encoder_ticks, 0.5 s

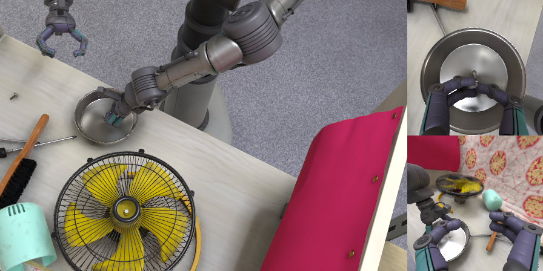R joints 21 86 130 131 -49 17 17, 349 -199 184, 84 51 -19, 55 -81 22, 33, tips 0 -23 84, 8 22 85, -8 22 85. L joints 96 -10 42 69 -43 -22 60, 361 -102 42, 8 -47 -88, -99 -17 0, 0, tips 0 7 84, 8 -5 85, -8 -1 84. Torso joints 294. Camera 778 126 913, -46 -2 -89, -33 93 15
2283,3031,3528,3541,1493,2243,2241,33,0,-23,84,8,22,85,-8,22,85,3140,1935,2527,2835,1564,1799,2725,0,0,7,84,8,-5,85,-8,-1,84,294

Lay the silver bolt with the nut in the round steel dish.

2283,3031,3528,3541,1493,2243,2241,33,0,-23,84,8,22,85,-8,22,85,3106,1925,2522,2801,1563,1800,2712,0,0,4,83,8,-1,84,-8,-1,83,294
